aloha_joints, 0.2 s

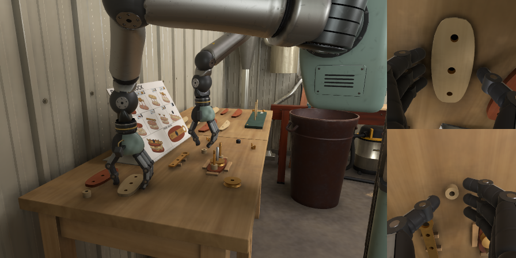R joints 105 15 -126 96 -57 14 -25, 518 -86 46, -4 -1 -100, -97 -25 4, 32, tips 0 -25 145, 23 24 147, 0 24 147, -23 24 147. L joints 101 40 -126 92 -60 8 -13, 550 286 20, -1 -2 -100, 90 44 -2, 71, tips 0 45 145, 23 -42 147, 0 -44 147, -23 -42 147. Torso joints 765. Base. Camera -8 820 361, 52 -82 -24, -85 -53 0
[1.764, 0.706, -2.207, 1.612, -1.050, 0.142, -0.226, 0.56, 0.000, 0.045, 0.145, 0.023, -0.042, 0.147, 0.000, -0.044, 0.147, -0.023, -0.042, 0.147, 1.838, 0.259, -2.206, 1.675, -0.999, 0.237, -0.437, 0.25, 0.000, -0.025, 0.145, 0.023, 0.024, 0.147, 0.000, 0.024, 0.147, -0.023, 0.024, 0.147, 0.765, 0.000, 0.000, 0.000]

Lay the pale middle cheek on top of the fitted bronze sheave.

[1.761, 0.705, -2.207, 1.610, -1.048, 0.141, -0.227, 0.55, 0.000, 0.043, 0.145, 0.023, -0.041, 0.147, 0.000, -0.042, 0.147, -0.023, -0.041, 0.147, 1.838, 0.259, -2.206, 1.674, -0.999, 0.238, -0.437, 0.25, 0.000, -0.025, 0.145, 0.023, 0.023, 0.147, 0.000, 0.023, 0.147, -0.023, 0.023, 0.147, 0.765, 0.000, 0.000, 0.000]
